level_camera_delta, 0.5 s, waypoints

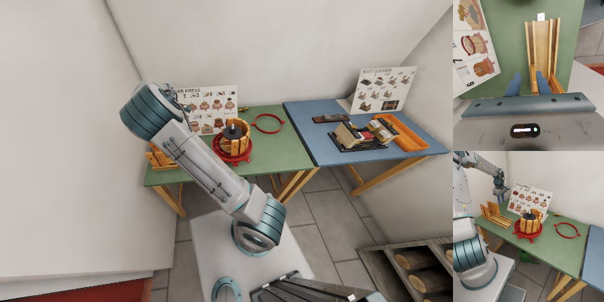R -257 575 560, 0 100 0, 11 0 -99, 32. Base. Camera 763, 0 80 60, 100 0 0

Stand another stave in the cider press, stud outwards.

R448509481500500500500 B500500500
